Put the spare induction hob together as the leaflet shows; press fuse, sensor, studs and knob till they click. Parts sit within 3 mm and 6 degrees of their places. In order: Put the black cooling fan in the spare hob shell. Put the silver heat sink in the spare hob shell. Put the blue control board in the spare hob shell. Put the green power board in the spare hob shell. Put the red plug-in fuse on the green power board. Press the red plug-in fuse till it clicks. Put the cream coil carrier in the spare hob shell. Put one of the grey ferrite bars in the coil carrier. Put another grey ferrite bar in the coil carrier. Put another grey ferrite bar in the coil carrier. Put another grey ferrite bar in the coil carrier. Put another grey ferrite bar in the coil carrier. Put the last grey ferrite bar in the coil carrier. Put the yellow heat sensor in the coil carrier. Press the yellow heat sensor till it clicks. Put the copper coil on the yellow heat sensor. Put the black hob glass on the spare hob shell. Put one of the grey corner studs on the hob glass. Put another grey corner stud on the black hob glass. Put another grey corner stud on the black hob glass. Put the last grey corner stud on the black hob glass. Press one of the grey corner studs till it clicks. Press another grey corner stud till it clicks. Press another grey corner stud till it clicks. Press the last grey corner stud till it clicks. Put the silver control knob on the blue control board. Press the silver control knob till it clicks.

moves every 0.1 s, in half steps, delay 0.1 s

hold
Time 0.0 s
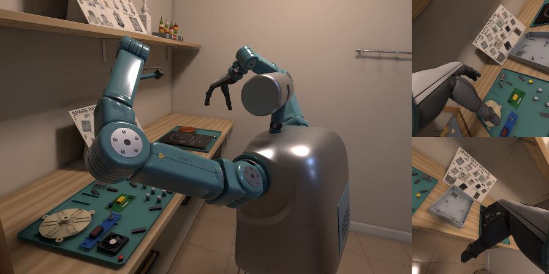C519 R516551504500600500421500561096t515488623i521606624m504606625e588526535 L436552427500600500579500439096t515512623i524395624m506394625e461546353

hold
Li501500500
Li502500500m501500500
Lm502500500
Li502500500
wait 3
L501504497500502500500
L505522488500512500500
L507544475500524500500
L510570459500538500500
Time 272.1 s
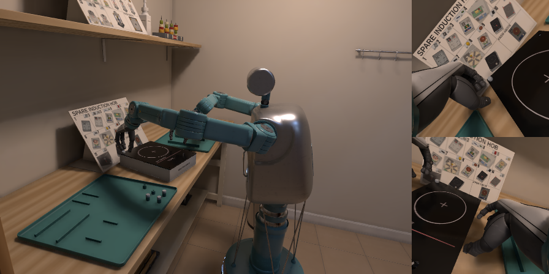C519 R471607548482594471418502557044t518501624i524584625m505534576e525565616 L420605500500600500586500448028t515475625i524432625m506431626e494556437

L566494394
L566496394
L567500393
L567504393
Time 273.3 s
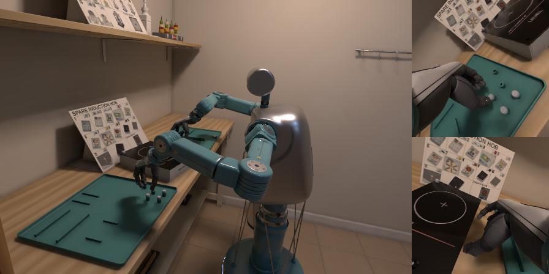C519 R470607548482594471418502557044t518501624i524584625m505534576e524565616 L454617446500600500585500448028t515475625i524432625m506431626e536581401

L500512500
L498506501
L500502500
hold
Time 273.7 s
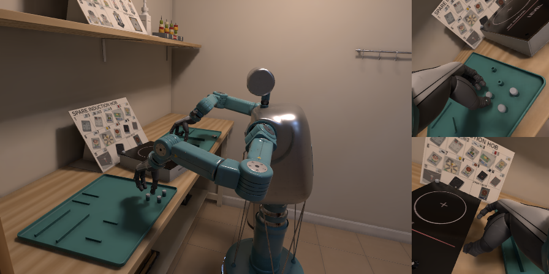C519 R470607548482594471418502557044t518501624i524584625m505534576e524565616 L454620446500600500585500448028t515475625i524432625m506431626e537581400

hold
hold
L500508500
L502518499
L502522499
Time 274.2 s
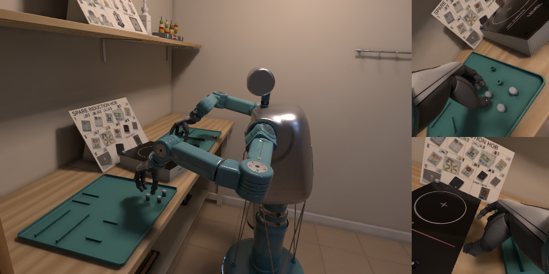C519 R471607548482594471418502557044t518501624i524584625m505534576e524565616 L454621446500600500585500448028t515475625i524432625m506431626e537581400

L500522500
L500516500
L500510500
hold
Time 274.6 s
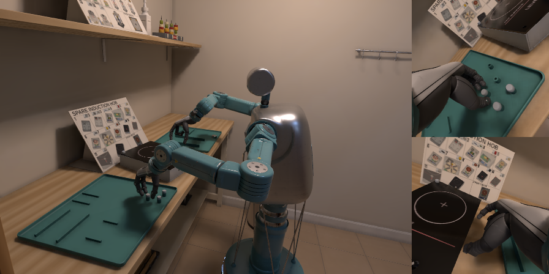C519 R471607548482594471418502557044t518501624i524584625m505534576e524565616 L454625446500600500585500448028t515475625i524432625m506431626e538582400

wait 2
Lt500493500i500505500m500506500
hold
Li500506500m500506500
Lt500494500i500506500m500506500
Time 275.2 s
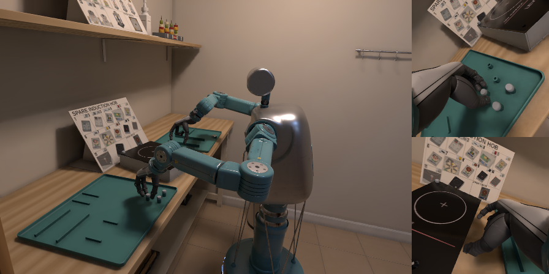C519 R471607548482594471418502557044t518501624i524584625m505534576e524565616 L454625446500600500585500448018t515469625i524436626m506436626e538582400

Lt500495500i500506500m500506500
Lt500495500i500506500m500506500
Lt500500499i500506499m500501499
Lt500497499i499502500m500503499
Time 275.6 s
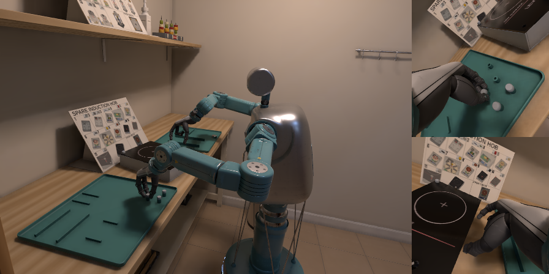C519 R471607548482594471418502557044t518501624i524584625m505534576e524565616 L454625446500600500585500448010t515466625i524441626m506441626e538582400

Lt501491497i499503498m500505497
Lt502485496i498505498m500508497
Lm500507497
Lt501487496
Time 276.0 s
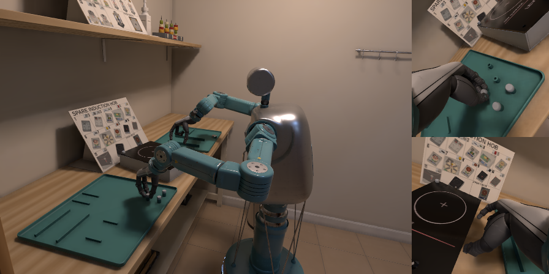C519 R471607548482594471418502557044t518501624i524584625m505534576e524565616 L454625446500600500585500448008t515465625i524443625m507441626e538582400

Lt501488496
Lm499507497
hold
R503498510 L499488503
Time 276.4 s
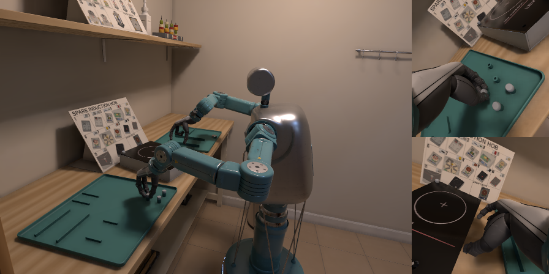C519 R471607548482594471418502557044t518501624i524584625m505534576e524565616 L454625446500600500585500448008t515464624i524442626m506441626e538582400

R510494526502498499500 L499466504
R519490548505498496500 L495440525
R526486569507498496500 L489420554
R530484585507496496500 L484422583
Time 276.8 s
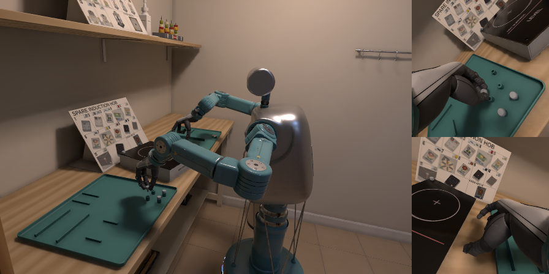C519 R474605557484595474417501556044t518501624i524584625m505534576e529564624 L453614451500600500585500448008t515464624i524442626m506441626e533578401

R535482594509496495500 L481440606
R538480595510496493500e558484572 L478462620e425440540
R536480596510496493500e563484568 L478480624e421438550
R536482596510496493500e568490565 L476488627t500488496i499506498e423442562
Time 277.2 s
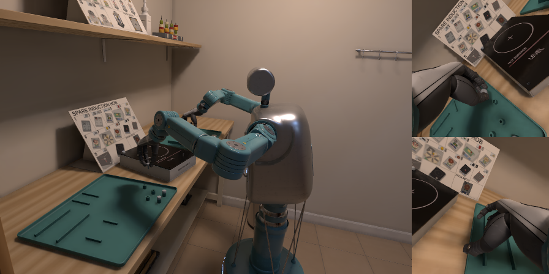C519 R481602575488597479416501554044t518501624i524584625m505534576e537562637 L449604472501600500585500448008t515464624i524442626m506441626e521569407

R536482596511496495500 L477498629t500489497e422444572
R536480596511496495500 L477500629t500487496i499507498m500508497
R536480596509496495500 L477500629t501486495i498507497m500508496
R536482596508496493500 L477500629501500502500t501484494i498507497m500509496
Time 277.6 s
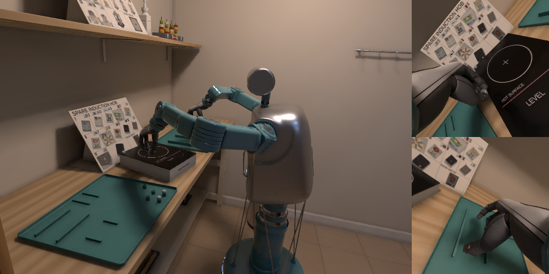C519 R490597599492599487414500551044t518501624i524584625m505534576e557561652 L443604504501600500586499448008t515464625i524443625m507441626e500555428

R535482594510496493500 L477500629e443470606
R535480594511496495500 L477500629e451476612
R536480596511498495500 L476502627m499509496e458486616
R534482590509498495500 L476504627e466496619
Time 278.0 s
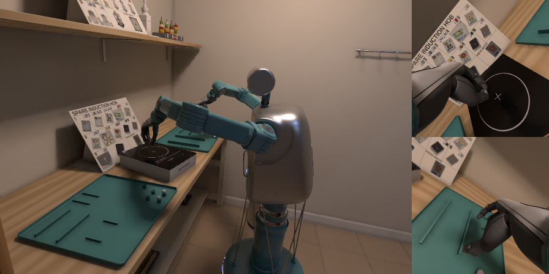C519 R498593620497600494412500548044t518501624i524584625m505534576e574563660 L438604532500600500586499448007t515464624i524443625m507442626e489550452

R531484580509496495500 L476508625e473502623
R524488564508496498500 L480512611
R516492543506498498500 L482514585
R510494526 L487516554
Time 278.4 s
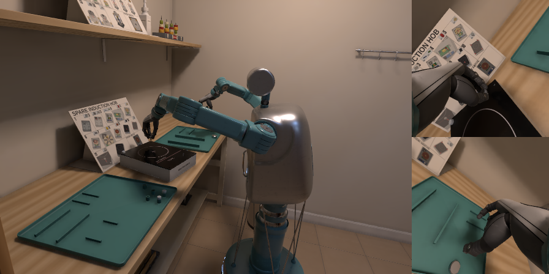C519 R504591633499600499411500546044t518501624i524584625m505534576e583565662 L435606553501600500586499448007t515464624i524443625m506442626e486551472

R507496515 L492514528
R502498508 L497510511
R501500504502500499500 L499506503
L500504500
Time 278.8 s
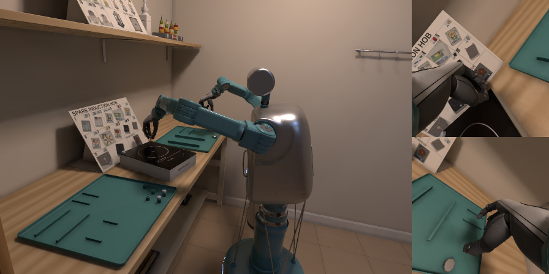C519 R505590636500600500411500546044t518501624i524584625m505534576e586565662 L433609559500600500586500448007t515464624i524443625m506442626e485554480

hold
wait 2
L500502500
L503502501
L503504501
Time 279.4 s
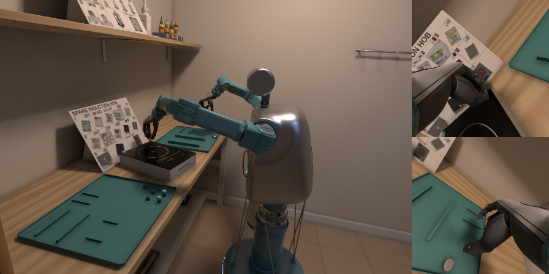C519 R505590637500600500411500546044t518501624i524584625m505534576e586565662 L434609559500600500586500448007t515464624i524443625m506442626e485554480

L500504500
L500508500
L500510500
L500512500
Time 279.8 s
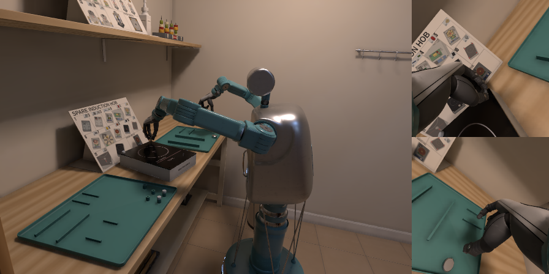C519 R505590637500600500411500546044t518501624i524584625m505534576e586565662 L434610559500600500586500448007t515464624i524443625m506442626e485555480

L500512500
L500510500
L500508500
hold
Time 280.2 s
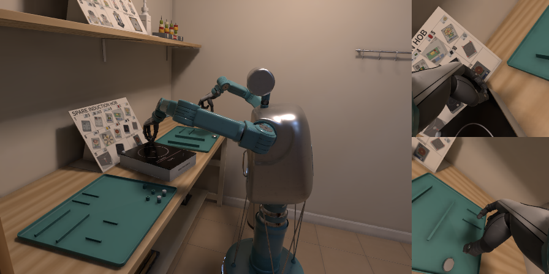C519 R505590636500600500411500546044t518501624i524584625m505534576e586565662 L434612559500600500586500448007t515464624i524443625m506441626e485556480

hold
hold
hold
L502500499
hold
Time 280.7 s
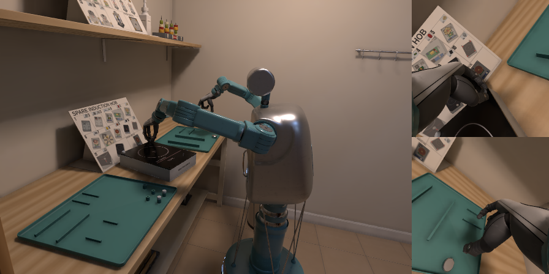C519 R505590636500600500411500546044t518501624i524584625m505534576e586565662 L434613559500600500586500448007t515464624i524443625m506441626e484556480

hold
Lt501488496i499505498m500507497
Lt500496499i500502499m500502499
Lt500501500i500499500m500499500
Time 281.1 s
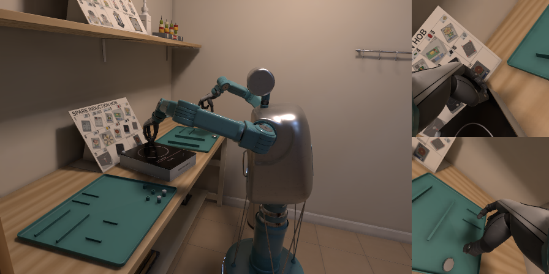C519 R505590637500600500411500546044t518501624i524584625m505534576e586565662 L434613559500600500586500448008t515464624i524442625m507441626e484556480

L501500502t500501500i500499500m500499500
Lt500502500i500498500m500499500
Lt500502500i500498500m500498500
Lt500506500i500494500m500494500
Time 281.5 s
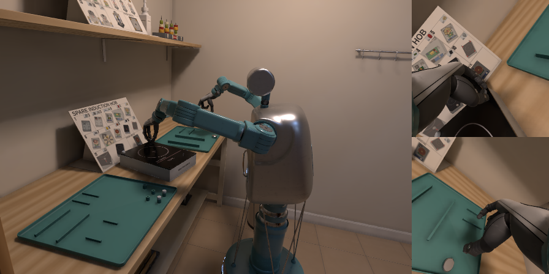C519 R505590637500600500411500546044t518501624i524584625m505534576e586565662 L434613559500600500586500448011t514466624i524441625m506439626e484556480

Lt501505500m500494499
Lm500497499
hold
Lm500501500
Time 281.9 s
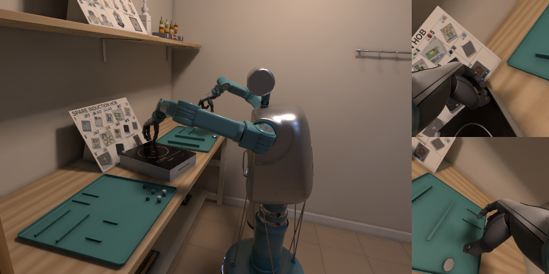C519 R505590637500600500411500546044t518501624i524584625m505534576e586565662 L434613559500600500586500448022t515472624i524435625m506434625e485556480

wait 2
L506482486t500503500i500497500m500497500
L510464465500502500500
L521460433500504500500e510468424
Re503498501 L531468405500508500500e516470395
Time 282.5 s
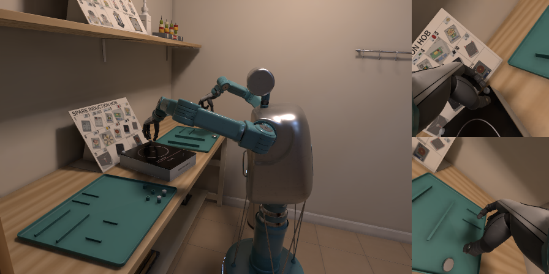C519 R505590637500600500411500546044t518501624i524584625m505534576e586565662 L435608554500600500585500447027t515474624i524432625m506432625e485552471

L536480386500508500500e523484378
L539490381499508498500e529498378
L539494381499508498500e539508377
L539496381499510498500e547516383
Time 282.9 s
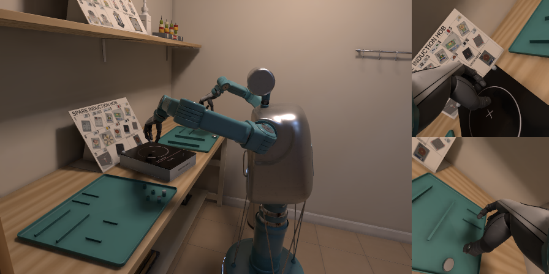C519 R505590637500600500411500546044t518501624i524584625m505534576e586565662 L443604530499600500582501443028t515475624i524432625m507432625e492551445

L540500379499510498500e556524389
L538502379499508498500
L538500379497508499500
L538500379497508499500
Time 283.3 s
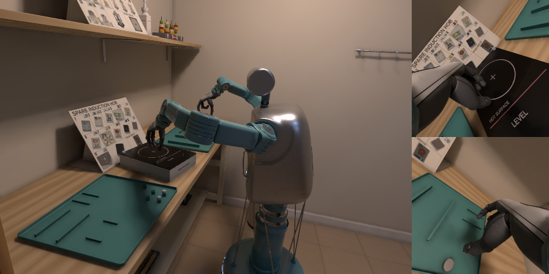C519 R505590636500600500411500546044t518501624i524584625m505534576e586565662 L451604505499600501578501437028t515475624i524432625m507432625e505558421

L538502379499510498500
L538506379499510498500
L539512381497508499500
L539522383497508499500
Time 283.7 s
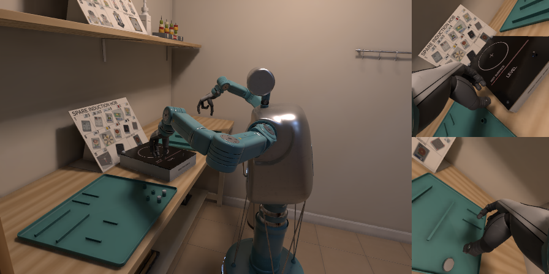C519 R505590636500600500411500546044t518501624i524584625m505534576e586565662 L459604479499600501574501432028t515475624i524432625m507432625e524571405

L535536389499508498500
L532548400499508498500e581562477
L522552430e555548489
L512550463
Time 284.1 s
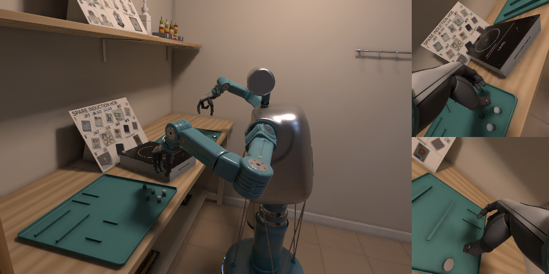C519 R505590636500600500411500546044t518501624i524584625m505534576e586565662 L466611459500600501570501429028t515475624i524432625m506432625e538581400

L503536484
L501522496
L499510498
L500506500500502500500
